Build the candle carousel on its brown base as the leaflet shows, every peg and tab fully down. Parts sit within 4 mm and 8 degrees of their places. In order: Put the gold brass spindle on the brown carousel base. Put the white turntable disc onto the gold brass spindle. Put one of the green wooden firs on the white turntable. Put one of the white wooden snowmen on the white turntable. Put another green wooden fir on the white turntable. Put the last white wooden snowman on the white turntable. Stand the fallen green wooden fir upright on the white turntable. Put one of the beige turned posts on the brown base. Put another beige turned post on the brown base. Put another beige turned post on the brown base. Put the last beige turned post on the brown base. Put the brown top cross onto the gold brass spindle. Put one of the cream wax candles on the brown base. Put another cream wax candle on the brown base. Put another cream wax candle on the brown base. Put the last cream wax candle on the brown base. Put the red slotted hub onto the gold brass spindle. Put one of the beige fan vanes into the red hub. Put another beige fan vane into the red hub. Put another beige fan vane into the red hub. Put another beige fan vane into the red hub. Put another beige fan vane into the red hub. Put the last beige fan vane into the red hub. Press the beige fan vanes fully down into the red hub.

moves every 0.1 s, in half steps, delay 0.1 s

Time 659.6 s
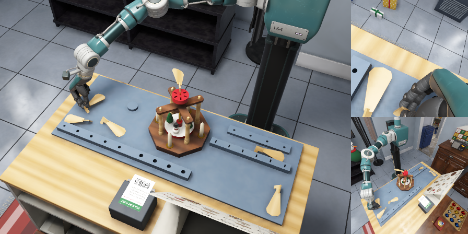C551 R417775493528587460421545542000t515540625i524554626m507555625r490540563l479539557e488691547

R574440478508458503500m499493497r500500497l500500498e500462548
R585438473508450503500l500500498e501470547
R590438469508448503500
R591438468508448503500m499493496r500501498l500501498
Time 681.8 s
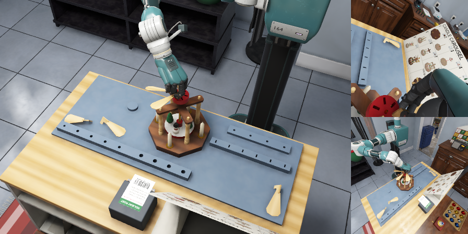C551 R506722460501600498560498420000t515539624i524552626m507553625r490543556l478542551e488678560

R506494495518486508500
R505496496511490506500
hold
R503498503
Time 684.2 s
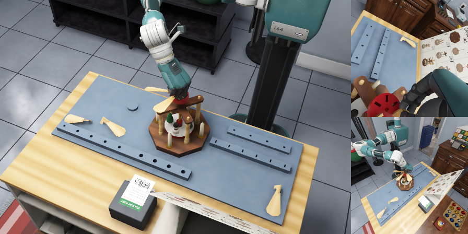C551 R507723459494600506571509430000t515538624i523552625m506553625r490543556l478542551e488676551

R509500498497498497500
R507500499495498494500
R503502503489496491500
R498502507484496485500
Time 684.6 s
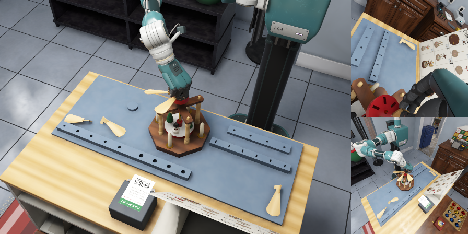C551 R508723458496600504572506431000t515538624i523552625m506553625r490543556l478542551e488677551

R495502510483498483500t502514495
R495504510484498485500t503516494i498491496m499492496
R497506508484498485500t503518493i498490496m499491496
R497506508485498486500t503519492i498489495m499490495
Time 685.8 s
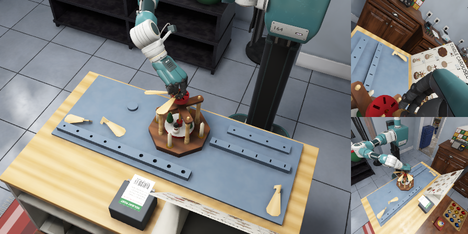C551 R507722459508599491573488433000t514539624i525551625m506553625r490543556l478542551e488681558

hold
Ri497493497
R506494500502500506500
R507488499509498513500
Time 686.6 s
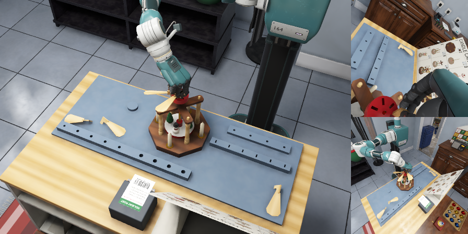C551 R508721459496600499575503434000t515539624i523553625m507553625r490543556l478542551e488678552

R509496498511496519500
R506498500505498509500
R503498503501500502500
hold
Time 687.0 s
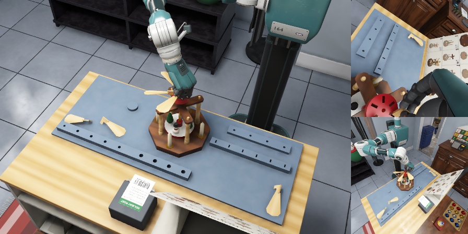C551 R508721458481598508576519438000t515539624i523553625m507553625r490543556l478542551e488675547

hold
R504502502503494497500
R504504505507488496500
R503506503506488498500
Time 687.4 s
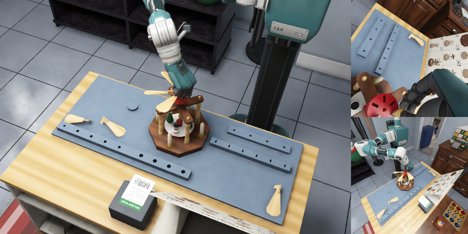C551 R508721459482598508577519439000t515539624i523553625m507553625r490543556l478542551e488675546

R503506500e502494496
R501504502e500498500
R501502502500500500500
hold
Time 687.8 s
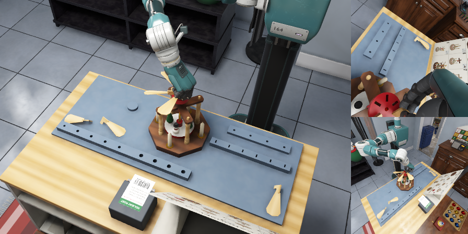C551 R508722459483598510580520443000t515539624i523553625m507553625r490543556l478542551e489674545

R502504499
hold
R503502500
R504498502
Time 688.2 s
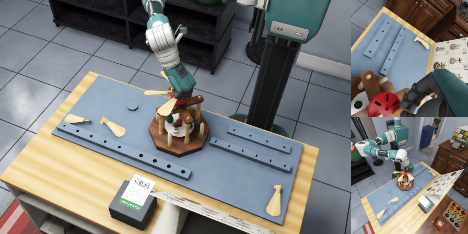C551 R508723458483598510580520443000t515539624i523553625m507553625r490543556l478542551e489675544

hold
hold
hold
hold
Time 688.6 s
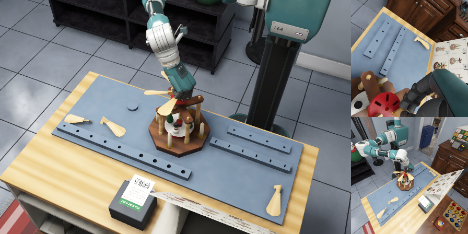C551 R508723459483598510580520443000t515539624i523553625m507553625r490543556l478542551e489675544

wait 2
R506500500
R509498498499500498500
R507500499495500494500
R503500500492498488500
R498500504488496484500
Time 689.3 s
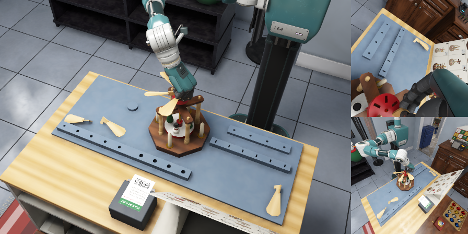C551 R509723458485598509580518443000t515539624i523552625m507553625r490543556l478542551e489675545

R495500507486496481500
R495502510484498479500t503514495i499492497m498492496
R495504510486498481500t503516494i498491496
R495506507487498482500t503518493i498490496m499491495
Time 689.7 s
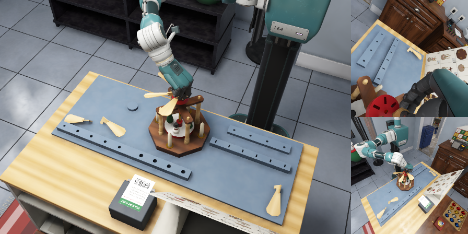C551 R508723459498600499583501444000t515539624i524553625m507553625r490543556l478542551e488679550

R495508507487498482500t504519493
R503498500503500503500i497489496
Rm499490495
R510500496
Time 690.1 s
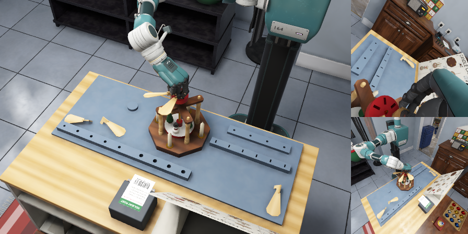C551 R507723460506600493583491445000t515540623i524553626m507554625r490543556l478542551e488681553

hold
hold
hold
hold
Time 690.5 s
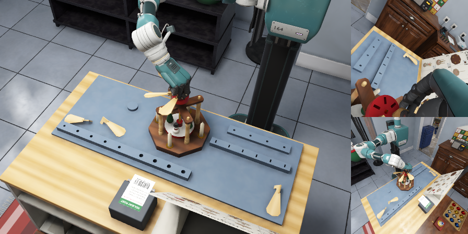C551 R508723459503600495583495445000t515539624i523553626m507553625r490543556l478542551e488680552

R504496499505496506500
R506494498511494512500
R508492493513492515500t503515495i498490496m499491496
R508494493513490515500t502512496i498492497m499493497
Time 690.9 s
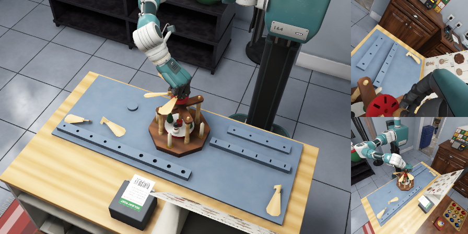C551 R508722459499600499584500446000t515539624i523553626m507553625r490543556l478542551e488679549

R506496498509492511500
hold
R503498503501500502500
hold
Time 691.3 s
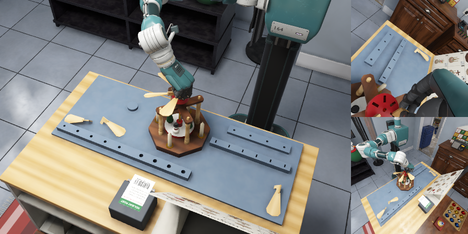C551 R508722458492600505587510451000t515539624i523553626m506553625r490543556l478542551e488677544

hold
R504500505497494500500
R505502509494490502500
R504504507
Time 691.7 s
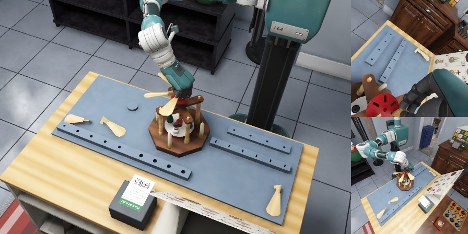C551 R508722458492600505587510452000t515539624i523553626m506553625r490543556l478542551e488677544

hold
R503502497
R503504497
R503504500
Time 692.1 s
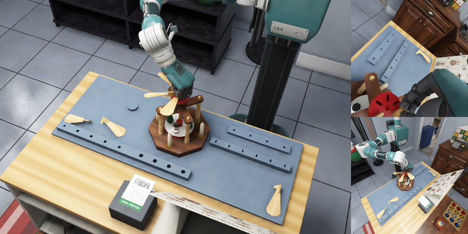C551 R508723459490600503589510455000t515539624i523553626m506553625r490543556l478542551e488678545

R504498502
R503498503t502515494i498491496
hold
hold
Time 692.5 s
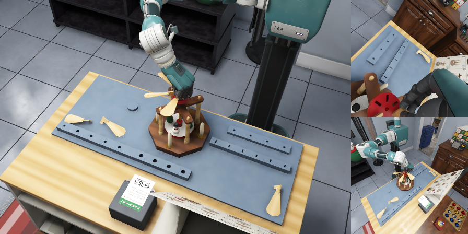C551 R508723459490599503589510455000t515539624i523553626m506553625r490543556l478542551e488678545

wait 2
Rt502514495
R506500500t502512496i499492497m499494497
R508498501
R510498499499498498500
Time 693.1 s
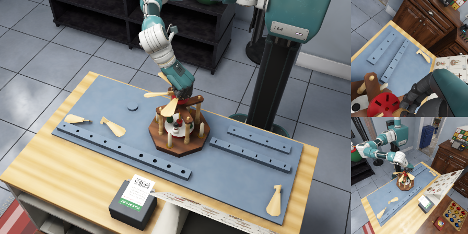C551 R509723459490600503589510455000t515539624i523552625m506553625r490543556l478542551e488678545

R509500498496496495500
R503502500492496488500
R498502504490498480500
R494502508489498478500t502514495
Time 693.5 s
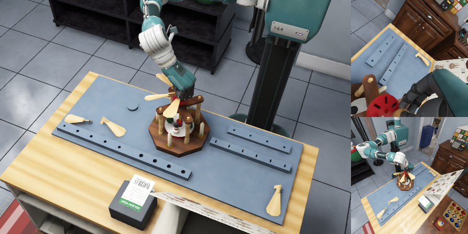C551 R510723458494600500590505456000t515538624i524552625m505553625r490543556l478542551e488679546

R494502508487498479500t502516494m500493496
R495502507489498481500t502514495m500494497
R495502507489498481500t502513496i498493497
R497502505487500482500
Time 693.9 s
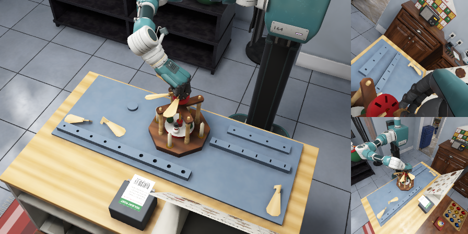C551 R508723459510599492590488458000t515538624i524552625m506553625r490543556l478542551e488683550

R495502507487500485500
R495504507489500488500
R497506505493502492500
R498508507497512497500
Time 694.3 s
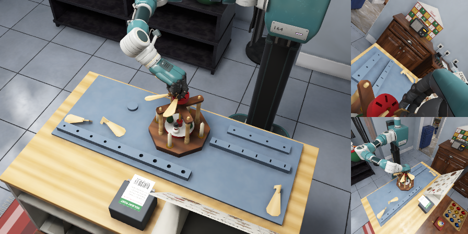C551 R507724460521596483588474459000t515538624i524552625m506553625r490543556l478542551e487685554

R500506506501526502500
R500506506505528503500
R500508503505520503500
R500510500504510499500
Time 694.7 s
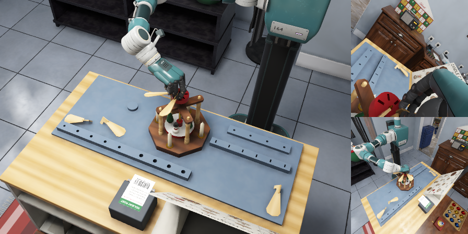C551 R506725461518596481581474447000t515538624i524552625m506553626r490543556l478542551e488686559

R502512499505504496500
R503498500500500500500t503515495i498492497m500492496
R503498503t503517493i497491496m500491495
hold
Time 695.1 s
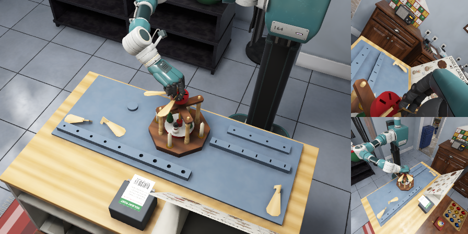C551 R506726461518597482578475443000t514539624i524552625m506553626r490543556l478542551e488686559

hold
R504498502t503516494m498491495
hold
hold
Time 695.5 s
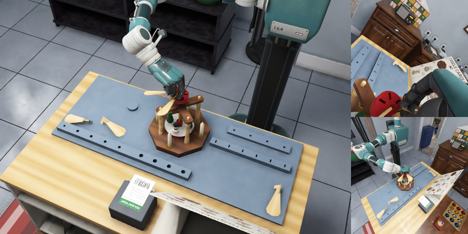C551 R506726461518597482579475443000t515539624i524552625m507553625r490543556l478542551e488686560

R501498507500528500500t503512496i498492497m500494497
R499498511501554502500
R496498517500566503500t503513495m500493497
R498498515498568501500t503516494i498491496m499492496
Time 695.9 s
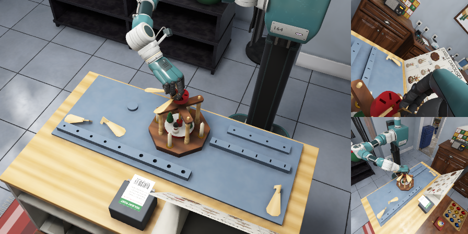C551 R505726462514597480567476430000t515539624i523552625m506553625r490543556l478542551e488685566

R498498513498568501500t503514495m499493496
R501498513498568501500t503516494m499492496
R503498513498566501500t504518493i498490496m500491495
R503498513498566501500t504519493
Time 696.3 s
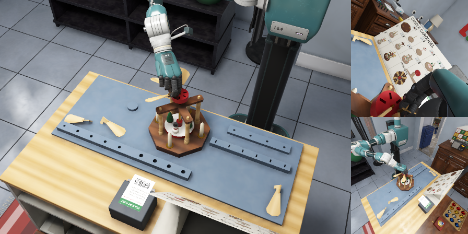C551 R504726465502597476526476407000t515539624i524552625m506553625r490543556l478542551e491685579

R503498513498566501500i497490496
R505496512496568501500m498490495
R509494511496568501500
R511494509498568501500
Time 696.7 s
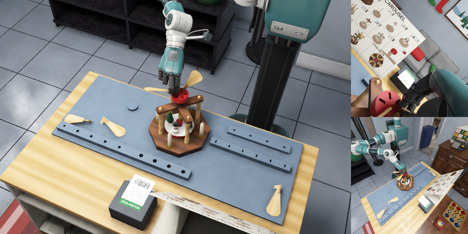C551 R504726468491597477482476405000t515539624i524552625m507553625r490543556l478542551e492685581

R512494508498568501500e482496434
R512496508498570501500i497489495m500492495
R514496507498568501500
R517496507498568501500
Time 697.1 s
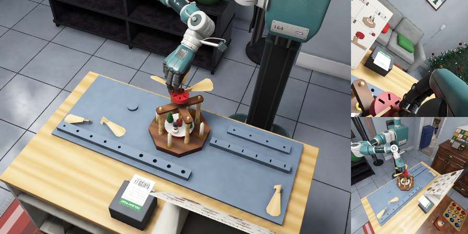C551 R506726470481597483439475425000t515539624i524552625m505553625r490543556l478542551e489685568

R518496505500568500500e495494385
R520498504501568502500
R517498501501560502500
R516498500501550502500
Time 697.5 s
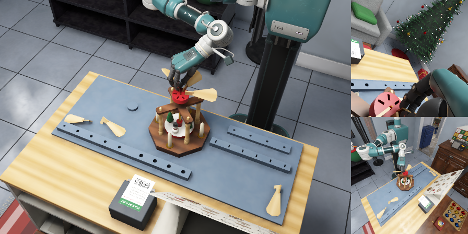C551 R508726471476597493411475462000t515539624i523552625m506553625r490543556l478542551e488685545

R510494502501544502500
R505492503501528502500
hold
Rt503515494i498490496m500492496
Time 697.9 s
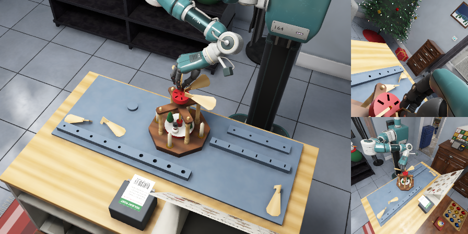C551 R510726471475597501404475490000t515539624i523552625m506553625r490543556l478542551e492669532

Rt503512496i499492497m500494498
Rm499494497
Rm499493497
Rt501506498i499496498m500496498
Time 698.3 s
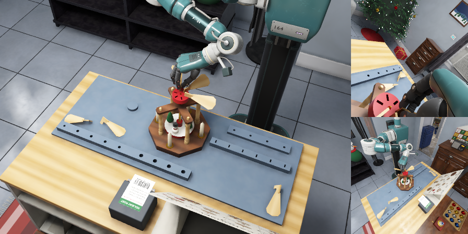C551 R510726472475597502404476490000t515539624i524552625m506553626r490543556l478542551e492669532

Rt500501500i499500500m501500500
Rt500499500i499501500m500501500
Rt500499500i499502500m500502500
Rt500498500i500502500m500502500
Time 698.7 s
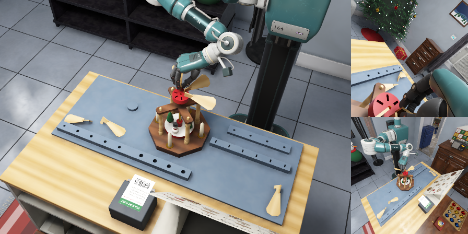C551 R510725471475597502404475490002t515537624i524554626m507555626r490543556l478542551e492669531

Rt500498500i500503500m500503500
Rt500495500i500507500m500506500r500498504l500498502
Rt500497500i500506500l500499503
Rr500498507l501498505
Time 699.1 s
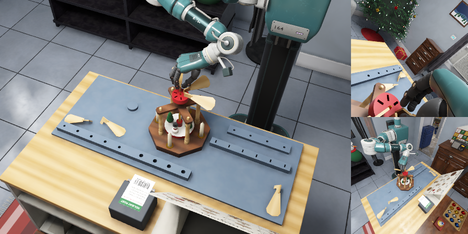C551 R510726471475597502404475490010t515533624i524559625m507559626r490542557l478541552e492669531

Rl500499503
R504488502r500500503
R504468502500502500500r500500502l500500502
R504452502r500500502
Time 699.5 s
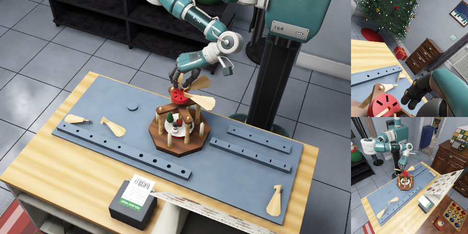C551 R510724472475597502404476490014t515532624i524561626m507561626r490541563l478540556e492668532

R504444502r500500502
R503456503r500500502l500500502
R501478502
hold
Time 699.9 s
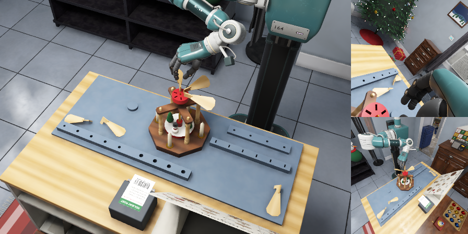C551 R510715472475597502403476491014t515532624i524561626m507561626r490541565l478540558e494660533

Rl501499501
hold
R504498502 B501504500
B503515500
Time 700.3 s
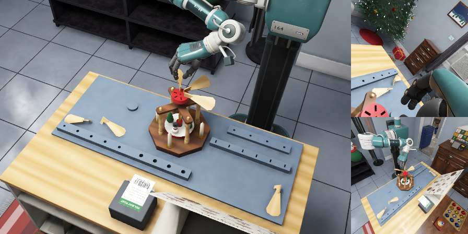C551 R510715471475597502403476491014t515532624i524561626m507561626r490541566l479539560e494660533

B505530500
B508544500
B510554500
B510558499
